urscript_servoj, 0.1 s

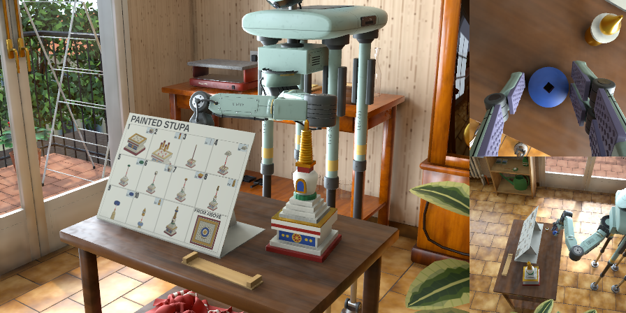R joints -56 96 86 135 106 93 -108, 645 -33 26, 37 15 -92, 47 -88 5, 51. Torso joints 577. Base. Camera 1862 1056 606, -76 -58 -29, -61 79 -2
servoj([-0.9823, 1.6712, 1.4954, 2.3627, 1.8454, 1.6306, -1.8792])
rq_move(147)
set_torso([0.577])
set_base([0.000, 0.000, 0.0000])

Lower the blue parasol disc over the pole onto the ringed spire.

rq_move(224)
